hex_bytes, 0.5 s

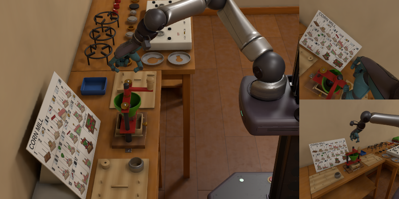R -134 988 1386, 0 100 0, -100 0 4, 34, tips 16 13 110, 16 81 110, 6 43 75, -10 40 67, -21 39 60. Base. Camera 1279, -3 63 78, 100 5 0

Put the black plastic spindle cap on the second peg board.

81680F8558068027F2AD380683B7ED8067C07F4800800800800800800800800800800800800
